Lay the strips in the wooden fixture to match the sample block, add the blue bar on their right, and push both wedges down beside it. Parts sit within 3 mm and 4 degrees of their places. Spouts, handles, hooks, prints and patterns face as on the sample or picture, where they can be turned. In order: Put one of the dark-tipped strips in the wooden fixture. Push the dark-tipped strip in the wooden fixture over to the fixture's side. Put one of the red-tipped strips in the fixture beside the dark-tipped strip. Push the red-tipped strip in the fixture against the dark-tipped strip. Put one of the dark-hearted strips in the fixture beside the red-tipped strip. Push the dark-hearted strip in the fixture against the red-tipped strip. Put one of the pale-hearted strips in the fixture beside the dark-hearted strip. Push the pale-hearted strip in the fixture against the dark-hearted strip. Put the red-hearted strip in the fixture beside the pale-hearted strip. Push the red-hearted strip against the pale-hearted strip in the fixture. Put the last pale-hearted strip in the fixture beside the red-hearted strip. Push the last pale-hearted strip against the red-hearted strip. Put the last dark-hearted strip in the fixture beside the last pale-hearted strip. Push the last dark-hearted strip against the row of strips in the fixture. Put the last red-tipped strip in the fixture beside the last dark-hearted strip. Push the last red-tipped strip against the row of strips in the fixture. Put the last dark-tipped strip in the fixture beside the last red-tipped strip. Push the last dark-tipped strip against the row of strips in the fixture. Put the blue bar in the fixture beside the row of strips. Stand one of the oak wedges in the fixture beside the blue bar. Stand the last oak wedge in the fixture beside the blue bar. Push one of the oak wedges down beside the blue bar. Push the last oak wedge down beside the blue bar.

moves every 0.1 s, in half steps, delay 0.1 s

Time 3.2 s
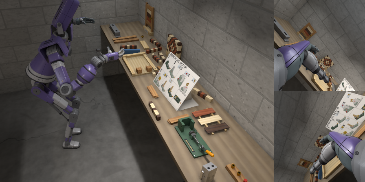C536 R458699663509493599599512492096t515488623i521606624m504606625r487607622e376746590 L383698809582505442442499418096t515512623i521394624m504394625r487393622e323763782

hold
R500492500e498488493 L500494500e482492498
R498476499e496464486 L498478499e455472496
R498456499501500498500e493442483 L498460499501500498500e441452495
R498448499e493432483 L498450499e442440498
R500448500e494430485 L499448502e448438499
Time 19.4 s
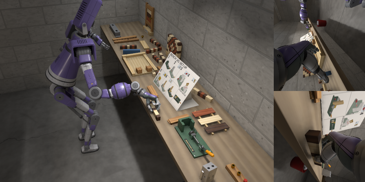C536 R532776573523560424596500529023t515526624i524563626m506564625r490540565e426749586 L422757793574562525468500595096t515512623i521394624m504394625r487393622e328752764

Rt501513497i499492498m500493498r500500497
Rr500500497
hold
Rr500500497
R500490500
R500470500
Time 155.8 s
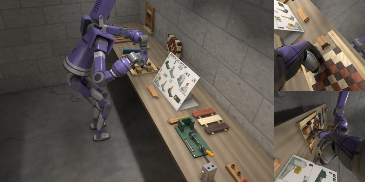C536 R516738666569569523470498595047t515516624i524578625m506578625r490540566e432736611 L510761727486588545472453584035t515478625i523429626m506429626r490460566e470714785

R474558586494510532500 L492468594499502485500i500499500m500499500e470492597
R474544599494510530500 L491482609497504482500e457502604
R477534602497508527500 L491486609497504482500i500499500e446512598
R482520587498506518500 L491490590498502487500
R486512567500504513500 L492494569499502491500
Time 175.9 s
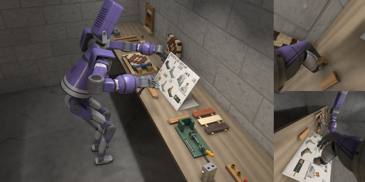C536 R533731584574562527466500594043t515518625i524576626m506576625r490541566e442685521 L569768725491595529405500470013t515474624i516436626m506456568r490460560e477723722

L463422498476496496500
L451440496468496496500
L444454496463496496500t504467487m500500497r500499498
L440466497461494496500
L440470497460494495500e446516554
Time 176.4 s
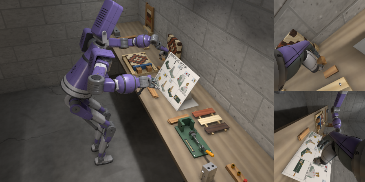C536 R533731584574562527466500594043t515518625i524576626m506576625r490541566e442685521 L558751723495600504406497467013t515474624i516436626m506456565r490458557e469721735

L439472494460494495500t505467487m500499499r500499499
L441474495462496494500
L441476495460496493500
L441478495460496495500
L441480495460494495500
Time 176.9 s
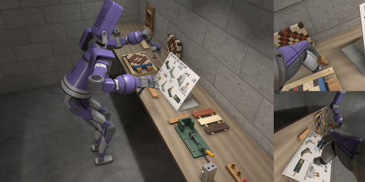C536 R533731584574562527466500594043t515518625i524576626m506576625r490541566e442685521 L543744721502595470407491465014t515474624i516436626m506455563r490457556e455726747

L441484495461494496500
L443486494461496496500
L441486493460496493500
L441490493460496493500
L441492495462496494500
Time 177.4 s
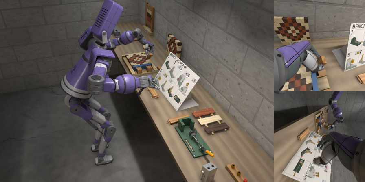C536 R533731584574562527466500594043t515518625i524576626m506576625r490541566e442685521 L527739718510579439407485465014t515474624i516436626m506455563r490457556e437733754

L443494494461496496500
L441494493461494496500
L441496493462494494500
L444500492464496494500
L452522492468498496500
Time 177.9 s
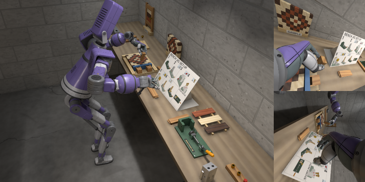C536 R533731584574562527466500594043t515518625i524576626m506576625r490541566e442685521 L512736715517553417408479467014t515474624i516436626m506455563r490457556e415738755

L460544493472498495500
L476550496484498497500
L490546499
L498526499
hold
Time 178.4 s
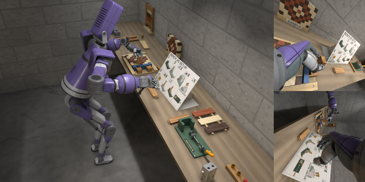C536 R533731584574562527466500594043t515518625i524576626m506576625r490541566e442685521 L505746713520538410408476469014t515474624i516436626m506455563r490457556e401745750

L500502500
hold
L502502501497500501500
L503508499499500504500
L503516499500500506500t505467487
L503520499500500506500
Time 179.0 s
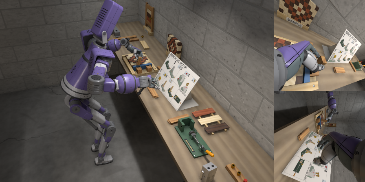C536 R533731584574562527466500594043t515518625i524576626m506576625r490541566e442685521 L506747713519538410408474469014t515474624i516436626m506455563r490457556e401745750

L500518500
L499514502
L499510504
L499508504
L501508503
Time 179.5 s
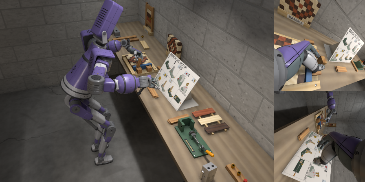C536 R533731584574562527466500594043t515518625i524576626m506576625r490541566e442685521 L506751714519538410409472470014t516474624i516436626m506455563r490457556e401746749

L506506502
L511506499
L509506497501500498500
L503506497502500494500i505530486
L496506494504500487500
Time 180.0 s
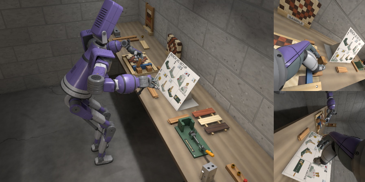C536 R533731584574562527466500594043t515518625i524576626m506576625r490541566e442685521 L506752715519538410409474470015t518476625i516438625m506455563r490457556e402747749

L490508492506500481500
L487510489507500479500t501464486
L481514487507502479500t499465487
L482516485506502483500t497468488i507533485
L484518486504502487500t495472489
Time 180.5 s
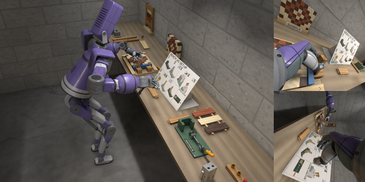C536 R533731584574562527466500594043t515518625i524576626m506576625r490541566e442685521 L504753714526539412406491468011t523470624i515433626m506455563r490457556e396750745

L489514488504502493500
Lt494472489i507536484
L496508494
Lt492472489
Lt495479493i505529489
L497506497t498493498i502510498
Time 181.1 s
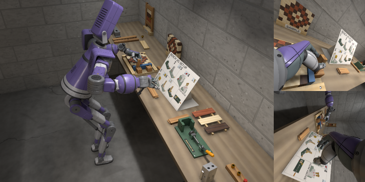C536 R533731584574562527466500594043t515518625i524576626m506576625r490541566e442685521 L503754713528540413405497468011t522470624i515433626m506455563r490457556e393751742

L499504497t500501500i500499500
L500500500500500500500t500501500
L501496503t500502500i500499500
L500484506t500502500i500499500
L497470509t499506500i500496499m500500502r500501502
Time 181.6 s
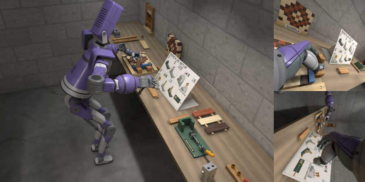C536 R533731584574562527466500594043t515518625i524576626m506576625r490541566e442685521 L503754714528540413405497468016t523473624i515430626m506455563r490457556e394751742

L495456515t496510501i500491499m500501505r500501505
L494450519t494508501m500502507r500501505
L494454519i501495499m500501507r500501506
L496464513t496502500i500501500m500500506r500501505
L498482506r500501504
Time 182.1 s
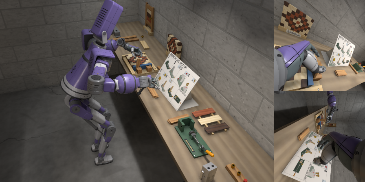C536 R533731584574562527466500594043t515518625i524576626m506576625r490541566e442685521 L502743718528540413405497468028t517482625i515421625m506457571r490459562e394747747

L499494502r500501503
Lt499500500m500500501
Li500501500r500500501
L502502501
L504510501497500509500
L504520499494500519500
L506524500490500524500
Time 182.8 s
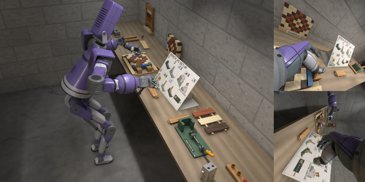C536 R533731584574562527466500594043t515518625i524576626m506576625r490541566e442685521 L502742718527540412405494468028t515483625i515424625m506457574r490460566e394745748

L506526500491500522500
L504526495495500515500
L501526490
L501524490
L503522491
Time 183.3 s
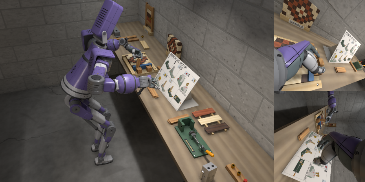C536 R533731584574562527466500594043t515518625i524576626m506576625r490541566e442685521 L503748717521538410407478469028t515483625i515424625m506457574r490460566e397744750

L502512494
hold
hold
L501504498t500497500i500503500
L501508496t500495500i500506500
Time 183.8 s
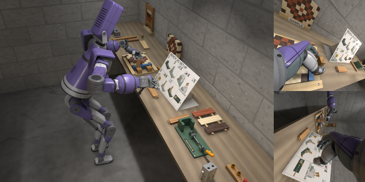C536 R533731584574562527466500594043t515518625i524576626m506576625r490541566e442685521 L503751716521538410407478469028t515483625i515424625m506457574r490460566e397746749

L501508496t500495500
Lt500495500i500506500
Lt500495500i500506500
Lt500495500i500506500
Lt499495500i500503500
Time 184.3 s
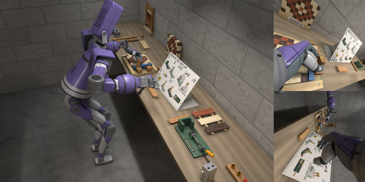C536 R533731584574562527466500594043t515518625i524576626m506576625r490541566e442685521 L503753715521538410407478469016t515475625i515432626m506457574r490460566e397746748

Lt500499499
Lt501487496i502515496m500500499r500500499
Lt502475491i504527490m500500497r500500497
Lt503467487i506534485
Lm500500497r500500497
L499498502m500500497r500500497
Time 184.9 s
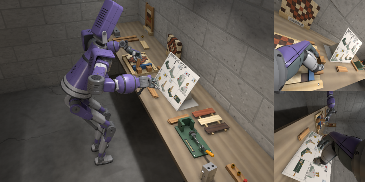C536 R533731584574562527466500594043t515518625i524576626m506576625r490541566e442685521 L503753715521538410407478469012t515473624i515434625m507456571r490460564e397746748

L499486502i506533485m500500497
L500472500m500500497r500500497
L505454497506502502500
L509450492513504506500t506468487m500500497r500499497
L510466489518504508500
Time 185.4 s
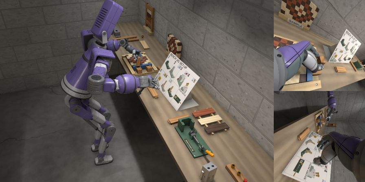C536 R533731584574562527466500594043t515518625i524576626m506576625r490541566e442685521 L503747715520540410407478469012t514472624i515434625m507456567r490460560e398744750

L509484491518504508500m500500497r500499498
L506504494513504506500
L503518497505502504500m500499498r500499498
L501516498
L500508500
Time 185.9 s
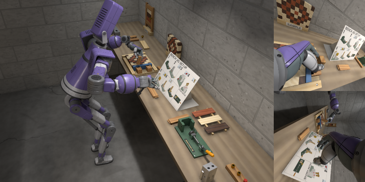C536 R533731584574562527466500594043t515518625i524576626m506576625r490541566e442685521 L505745713514551415408476470012t515472624i515434625m507456564r490458557e404739755

hold
hold
L501508498504498501500
L501514496
L501518498504500501500
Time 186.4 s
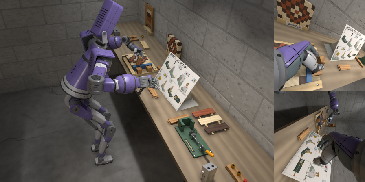C536 R533731584574562527466500594043t515518625i524576626m506576625r490541566e442685521 L505747713515552416408476469013t515472624i515434625m507455563r490458556e404739754

L500518500502500501500
L499514502
L499510504
L501508503
L502508501
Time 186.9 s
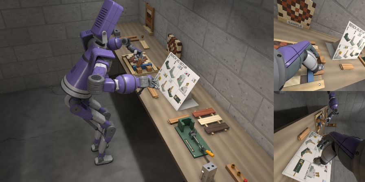C536 R533731584574562527466500594043t515518625i524576626m506576625r490541566e442685521 L505751713515553417408476468013t515472624i515434625m507455563r490458556e403740754

L506506502
L509502503
L510502501
L506500500
hold
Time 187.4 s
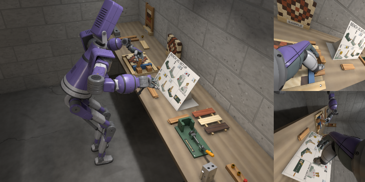C536 R533731584574562527466500594043t515518625i524576626m506576625r490541566e442685521 L506752714514553417408476468013t516473624i515435625m507455563r490458556e404741753

hold
L500498500502504494500
L495498503504508489500
L494498500505506485500
L491498495506502483500
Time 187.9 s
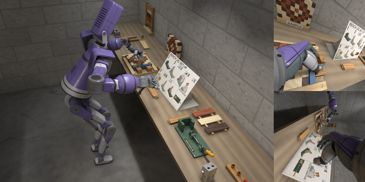C536 R533731584574562527466500594043t515518625i524576626m506576625r490541566e442685521 L506752715514554417407479470013t517473624i515434625m507455563r490458556e404741753

L489500494508500484500
L489502494508500484500
L489504494508502484500
L487506494508502484500
L487508494507500485500t499468487r500499500
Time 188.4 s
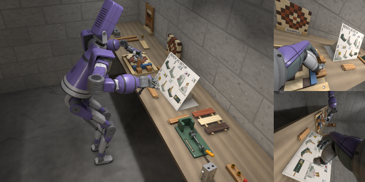C536 R533731584574562527466500594043t515518625i524576626m506576625r490541566e442685521 L504752714522556420405495471013t518472624i515434625m507455563r490458556e398742751

L487512494506500487500
L491512495504500493500
R500500500
hold
hold
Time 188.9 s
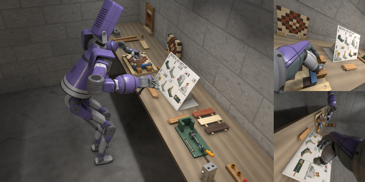C536 R533731584574562527466500594043t515518625i524576626m506576625r490541566e442685521 L502752713527557423405506470013t518473624i515434625m507455563r490457556e393744749

L498506499t499483495i503518494
L500504500t500501500i500501500
L500502500500500500500i500499500
L499498502t500502500i500499500
L498486506t500501500i500498500
L497470509t500502500i500498500
L495452515t498508500i500492500m500501504r500502504
L494444517m500502507r500501505
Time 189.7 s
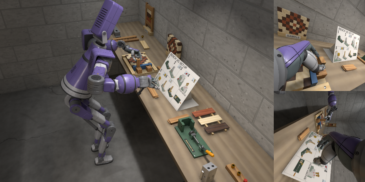C536 R533731584574562527466500594043t515518625i524576626m506576625r490541566e442685521 L502749714528557423405506470018t518476624i515431625m507455563r490457556e393742750

L495450515t497506500m500501509r500501505
L496466511t498502500r500501506
L498480506m499499504r500501505
Lr500501504
Lm500500502
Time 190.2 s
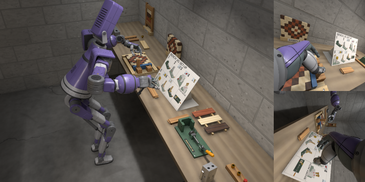C536 R533731584574562527466500594043t515518625i524576626m506576625r490541566e442685521 L501739717527557423405506470028t515483624i515424626m507457572r490459564e393737754

Lm500500501
L502502501t500502500i501498500
L514504503506500502500t500505500i501495500
L528506503513500504500i500496500
L548510508522500509500
L565512509528500511500
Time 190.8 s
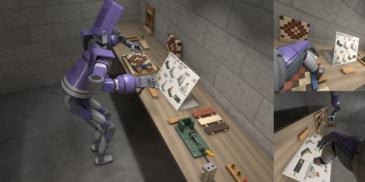C536 R533731584574562527466500594043t515518625i524576626m506576625r490541566e442685521 L504739718526561425404506471034t515487624i515420626m506457574r490460566e397736755

L575514510532498513500
L577516509535498514500
L576516506538500513500
L574514506536500512500
L570514504536498512500
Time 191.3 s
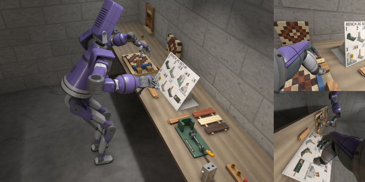C536 R533731584574562527466500594043t515518625i524576626m506576625r490541566e442685521 L522744721518582446404502472035t515488624i515419626m506457574r490460566e422735757

L568516504537498515500
L565518502537500515500
L559518501536500512500
L556518497536500512500
L552518496535500514500
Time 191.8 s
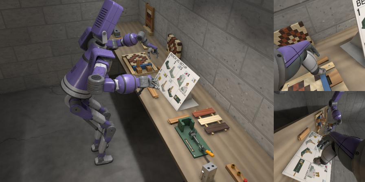C536 R533731584574562527466500594043t515518625i524576626m506576625r490541566e442685521 L539749723506597476404499472035t515488624i515419626m506457574r490460566e446731750

L546520496535500514500
L540520494536500512500
L533520490536500512500
L527520488536498512500
L523520487535498514500
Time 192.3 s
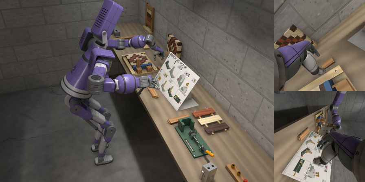C536 R533731584574562527466500594043t515518625i524576626m506576625r490541566e442685521 L550754723493599507404496471035t515488624i515419626m506457574r490460566e463726740

L521522488534500513500
L521528488534500513500
L518532489530500510500
L511536491521500507500
L506534496511500504500
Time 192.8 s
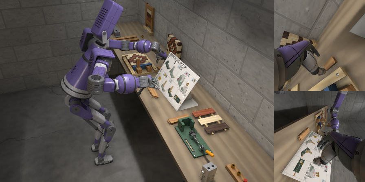C536 R533731584574562527466500594043t515518625i524576626m506576625r490541566e442685521 L555761721481591537405493469035t515488624i515419626m506457574r490460566e473724728

L502522501
L500510500
L500502500
hold
L500502500t500496500i500503500
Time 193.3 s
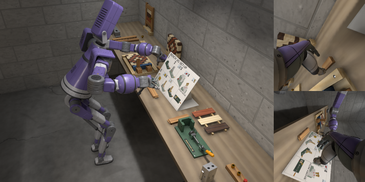C536 R533731584574562527466500594043t515518625i524576626m506576625r490541566e442685521 L556766721480589541405493468035t515488624i515419626m506457574r490460566e474725725

L500514500t500494500i500505500
L502528501500502500500i500505500
L500538500t500495500i500505500e497510497
L500540500t500496500i500505500e497510497
L500538500i500506500
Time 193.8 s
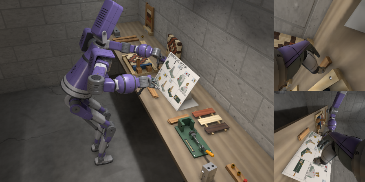C536 R533731584574562527466500594043t515518625i524576626m506576625r490541566e442685521 L556772721480589541405493469026t515481624i515425626m506457574r490460566e474727725

L500532500t500497500i500506500
L500522500t500496500i500506500
L500514500i500506500
L500506500t500496500i500506500
Lt499496500i500506500
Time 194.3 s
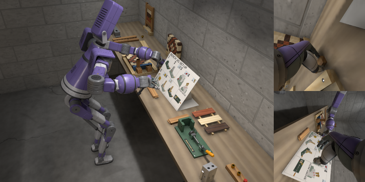C536 R533731584574562527466500594043t515518625i524576626m506576625r490541566e442685521 L556778721480589541405493469017t515477624i515433626m506457574r490460566e473729724

Lt500495499i501507498
Lt501482495i503519493m500500498r500500498
Lt503470489i505529487m500500497r500500497
Lt504466487i506531486m500500497
L500498500t504466487i505531486m500500497r500500497
